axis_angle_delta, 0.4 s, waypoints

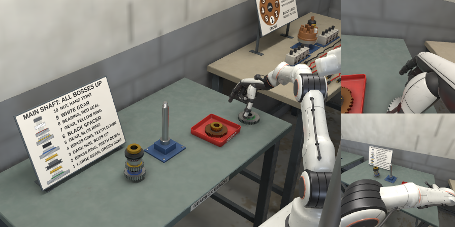R 736 -390 58, 15 39 -91, 94 -33 2, 84, tips 22 -5 177, 21 138 178, 9 62 105, -14 57 93, -30 55 84. Base. Camera -439 1083 1202, 63 -56 -54, -66 -75 1

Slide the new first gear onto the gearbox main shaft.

position: -3.5 -2.3 1.1; rotation: 0.04 0.02 -1.00 3.1; gripper: 8.4; thumb: 0.0 0.0 0.0; index: 0.0 0.0 0.0; middle: 0.0 -0.1 0.0; ring: 0.0 0.0 0.1; little: 0.0 0.0 0.0
base: 0.0 0.0 0.0
